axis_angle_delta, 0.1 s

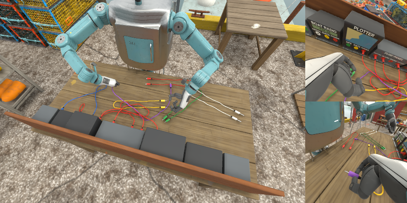R 356 -137 914, -43 -16 -89, -4 99 -16, 1, tips 18 34 106, 19 57 107, 6 45 63. L 455 280 982, -1 -83 -57, -74 -38 56, 14, tips 17 -26 107, 17 -67 108, 7 -43 74. Base. Camera 861 309 1672, -49 -16 -86, -26 96 -3

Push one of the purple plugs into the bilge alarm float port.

right position: 1.4 -1.7 0.0; rotation: -0.13 -0.01 -0.99 15.6; gripper: 0.0; thumb: 0.1 1.2 -0.6; index: 0.2 -1.0 -0.6; middle: 0.0 0.0 0.0
left position: 0.0 0.0 0.0; gripper: 1.4; thumb: 0.0 0.0 0.0; index: 0.0 0.0 0.0; middle: 0.0 0.0 0.0
base: 0.0 0.0 0.0
